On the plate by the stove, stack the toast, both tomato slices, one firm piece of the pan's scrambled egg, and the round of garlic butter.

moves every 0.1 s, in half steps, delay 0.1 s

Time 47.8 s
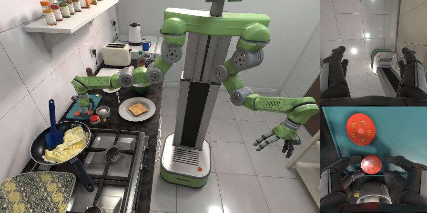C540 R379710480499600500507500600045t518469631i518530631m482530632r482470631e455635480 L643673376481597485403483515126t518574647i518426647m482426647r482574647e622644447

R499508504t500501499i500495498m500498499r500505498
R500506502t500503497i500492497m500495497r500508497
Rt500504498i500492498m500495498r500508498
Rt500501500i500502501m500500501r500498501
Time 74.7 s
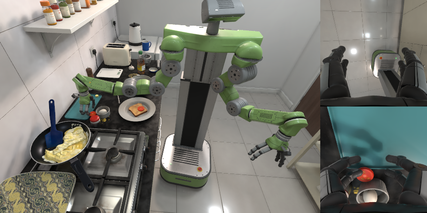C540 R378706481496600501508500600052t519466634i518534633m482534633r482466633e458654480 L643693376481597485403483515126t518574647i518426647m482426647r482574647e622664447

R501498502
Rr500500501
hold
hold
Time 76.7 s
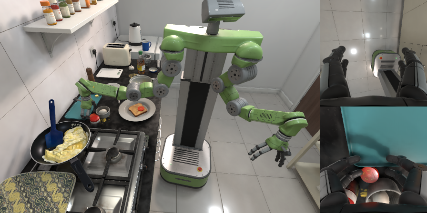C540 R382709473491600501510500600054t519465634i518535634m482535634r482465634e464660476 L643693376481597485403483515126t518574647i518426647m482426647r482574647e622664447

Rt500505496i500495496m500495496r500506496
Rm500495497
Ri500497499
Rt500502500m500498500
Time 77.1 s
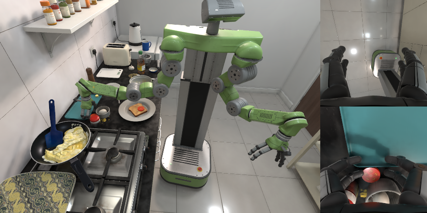C540 R382710473491600501510500600046t519468631i518531631m482531631r482469630e464660476 L643693376481597485403483515126t518574647i518426647m482426647r482574647e622664447

Rt500501501m500499500r500500501
Rt500500502i500496499m500496499r500504500
Rt500501500i500499500m500499500r500502500
Ri500501500
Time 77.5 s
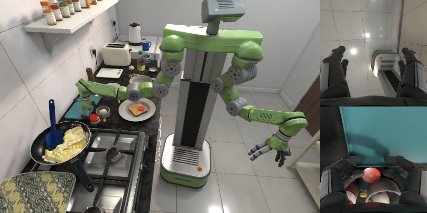C540 R382710473491600501510500600043t519470632i518529631m482529631r482470631e464660476 L643693376481597485403483515126t518574647i518426647m482426647r482574647e622664447

Ri500502500m500501500
Ri500501500
R501490502
R500482502
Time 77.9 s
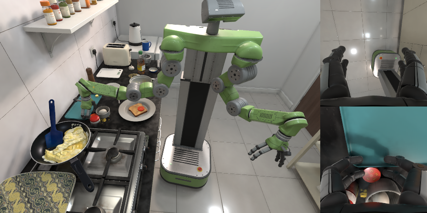C540 R382710473491600501510500600042t519471631i518529630m482529630r482471630e464660476 L643693376481597485403483515126t518574647i518426647m482426647r482574647e622664447

R498472501
R500466500
R500466500
R500472502
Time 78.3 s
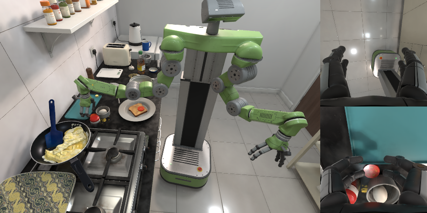C540 R382704473491600501510500600042t519471631i518529630m482529630r482471630e463658476 L643693376481597485403483515126t518574647i518426647m482426647r482574647e622664447

R500484502
hold
hold
hold
R504498509t500497499i500503500m500503500r500497500
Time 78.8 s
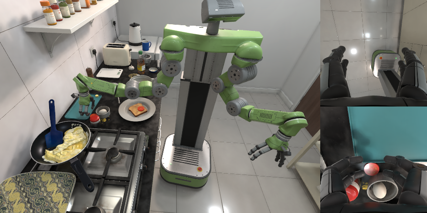C540 R381701473491600501510500600042t519471631i518529630m482529630r482471630e462656476 L643693376481597485403483515126t518574647i518426647m482426647r482574647e622664447

R506498518500500502500
R505496522t500496502i500505504m500506504r500494504
R505496522500498502500t500499501i500502501m500502501r500498501
R505498522t500496506i500506507m500506507r500494507
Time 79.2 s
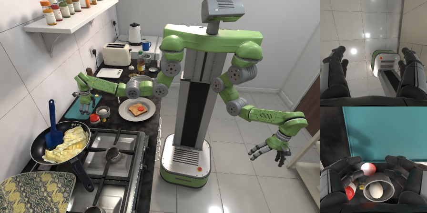C540 R382701477490600501510500600050t519467631i518533632m482533632r482467632e463656478 L643693376481597485403483515126t518574647i518426647m482426647r482574647e622664447

R505498522t500498503i500502503m500502503r500498503
R505496522501500502500t500494508i500506508m500506508r500494508
R505498522t500498504i500501501m500501501r500499501
R505498522t500494508i500506508m500506508r500494508
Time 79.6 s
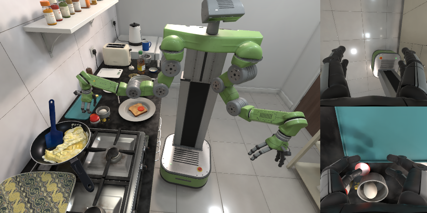C540 R382701481489599501509500600059t519463638i518538638m482538638r482462638e464657480 L643693376481597485403483515126t518574647i518426647m482426647r482574647e622664447

R505498520500500502500t500498503i500500501m500500501r500500501
R505498520t500496505i500505507m500506507r500494507
R505498522t500499500i500500501m500500501r500500501
R505496522t500495503i500506504m500506504r500494504
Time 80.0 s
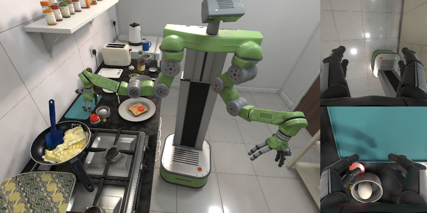C540 R383701486488599501509500600067t519459644i518542643m482542644r482458644e465657481 L643693376481597485403483515126t518574647i518426647m482426647r482574647e622664447

R505496522501498502500t500498501i500500501m500500501r500500501
R505496522t500493502i500506502m500506502r500494502
R505498522500500502500t500498501i500501501m500501501r500499501
R505498522t500493501i500507501m500506501r500494501
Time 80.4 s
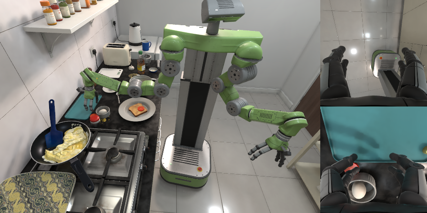C540 R383701490487599501508500600076t519454646i518546646m482546646r482454646e466658483 L643693376481597485403483515126t518574647i518426647m482426647r482574647e622664447

R505498522t500500501i500500501m500500501r500500501
R505498520500498502500t500495500i500505500m500505500r500495500
R505498520t500499500i500502500m500502500r500498500
R505496522501500502500t500492500i500508500m500508500r500492500
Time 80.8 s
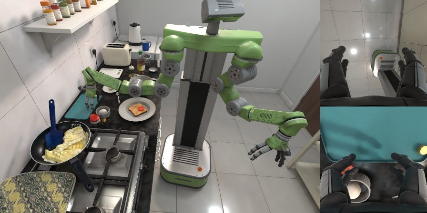C540 R384701494486599501508500600083t519450646i518549647m482549647r482451647e467658485 L643693376481597485403483515126t518574647i518426647m482426647r482574647e622664447

R505496522t500499500i500502500m500502500r500498500
R505498520t500494500i500506500m500506500r500494500
R503500519500500502500t500499500i500501500m500501500r500499500
R504502517t500493500i500507500m500507500r500493500
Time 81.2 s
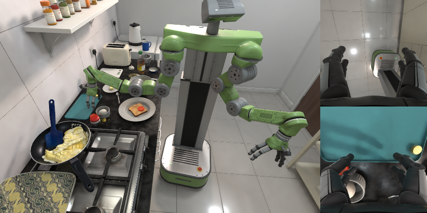C540 R384701499485599501508500600094t519445647i518555647m482555647r482445647e467658487 L643693376481597485403483515126t518574647i518426647m482426647r482574647e622664447

R505508514t500499500i500501500m500501500r500499500
R506520510t500494500i500506500m500506500r500494500
R506530508t500499500i500501500m500501500r500499500
R499524504t500493500i500507500m500507500r500493500
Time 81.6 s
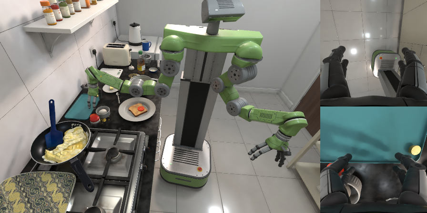C540 R385704501485599501508500600103t519440647i518559647m482559647r482441647e468660488 L643693376481597485403483515126t518574647i518426647m482426647r482574647e622664447

R491512502t500492500i500509500m500509500r500491500
R485502500
R483498502
R483498502
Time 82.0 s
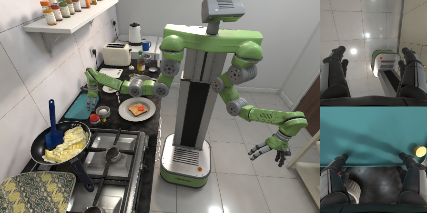C540 R383707502485599501508500600120t519432647i518568647m482568647r482432647e467661488 L643693376481597485403483515126t518574647i518426647m482426647r482574647e622664447

R485498502
R489494501
R492486500
R501480494502498500500
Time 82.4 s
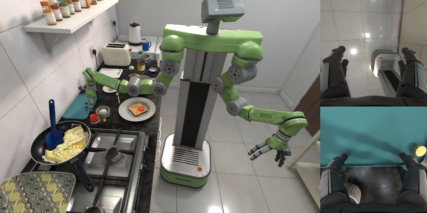C540 R379706502485599501508500600121t519432647i518569647m482569647r482431647e464659489 L643693376481597485403483515126t518574647i518426647m482426647r482574647e622664447

R508474484503498497500
R516480463507496489500
R518490445512494485500
R518494437513494483500
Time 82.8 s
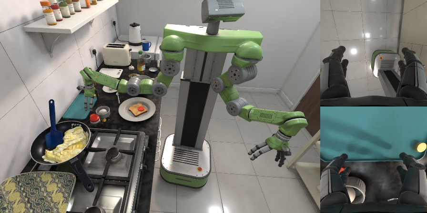C540 R381702496489599505505496600121t519432647i518569647m482569647r482431647e463656486 L643693376481597485403483515126t518574647i518426647m482426647r482574647e622664447

R520494437513492483500
R522496446508486485500
R523498458504478491500
R521498468501474494500
